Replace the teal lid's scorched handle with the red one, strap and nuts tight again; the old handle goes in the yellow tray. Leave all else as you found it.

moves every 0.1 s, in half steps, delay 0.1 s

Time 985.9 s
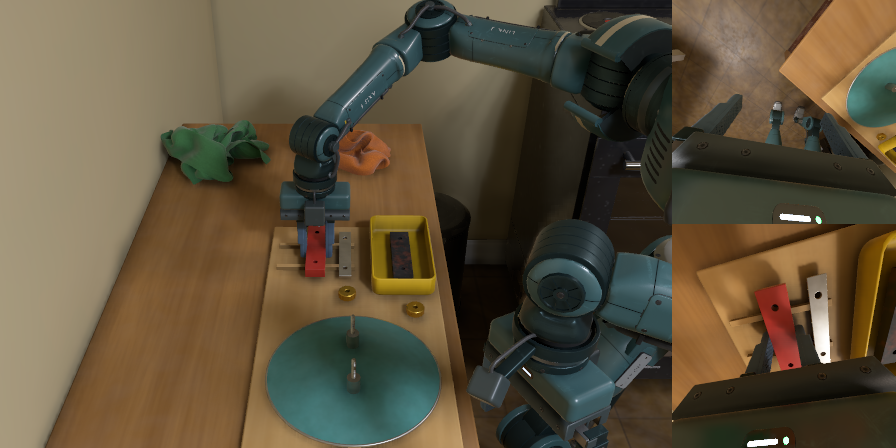C534 R492681494500600500600500498031e541603546 L545641361500600500456500590110e615595334

R500500500
R501498498
R501480498
R503458492
R504438474e497476493
R509430451e492470483
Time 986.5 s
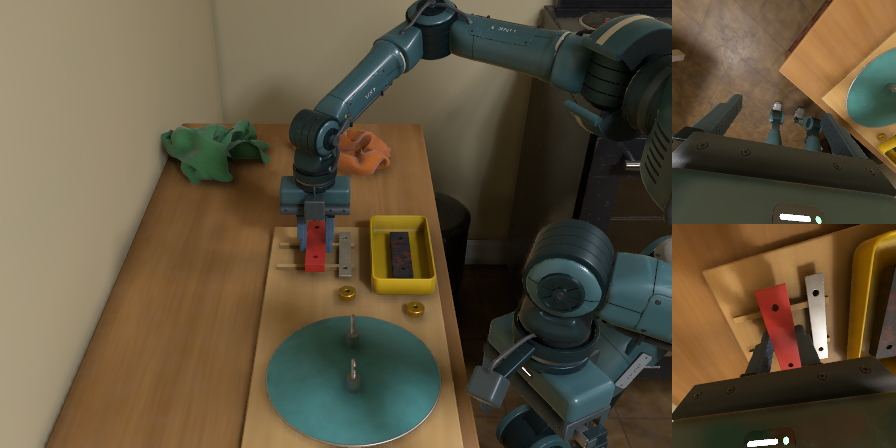C534 R492677494500600500600500498031e541602546 L545641361500600500456500590110e615595334

R514434429e480472464
R519448413e474476451
R521462402498498499500e472478443
R520472400
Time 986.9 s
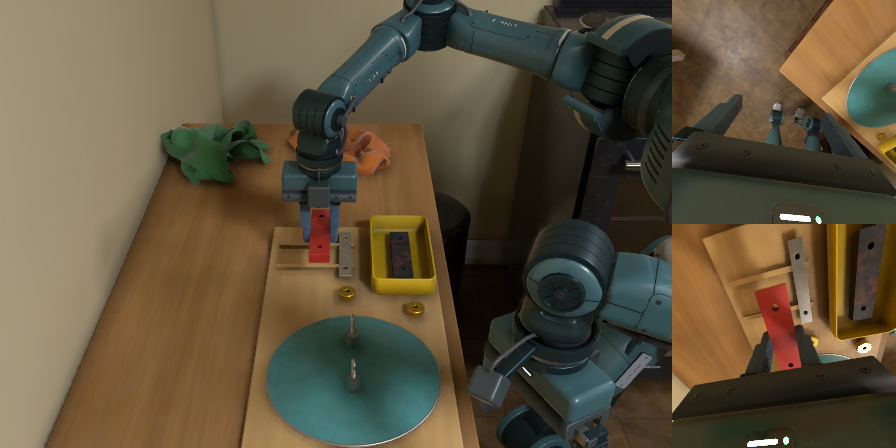C534 R494664480500600500600500498031e538596540 L545641361500600500456500590110e615595334

R521478398
R521482395
R521482395
R521484398
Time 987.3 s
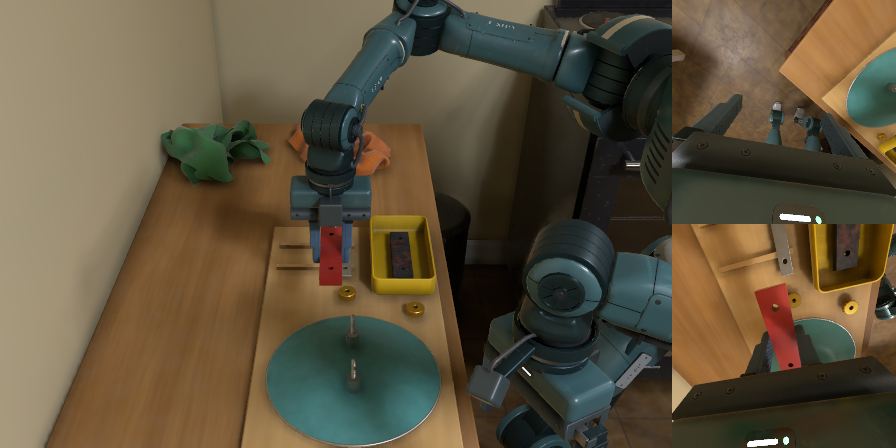C534 R499658459500600500600500499031e532593525 L545641361500600500456500590110e615595334

R521484398
R521490398e492488410
R519504406
R518520419
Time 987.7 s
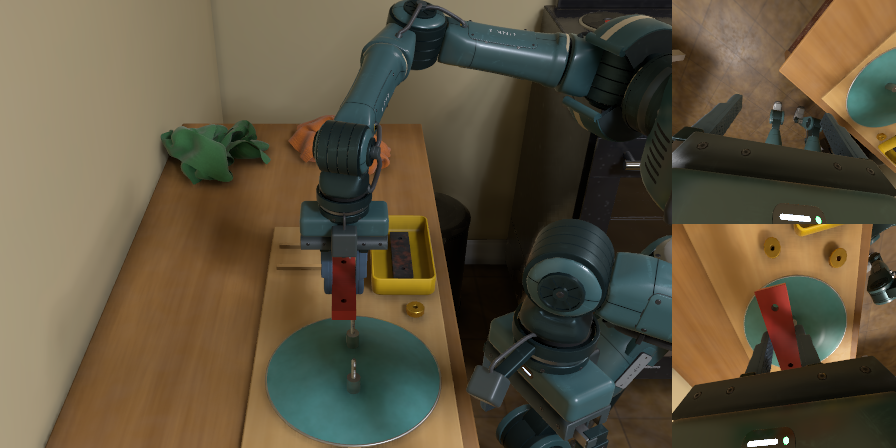C534 R503656438500600500600500499031e529591507 L545641361500600500456500590110e615595334

R512532451
R504532479
R500520496
R500508500
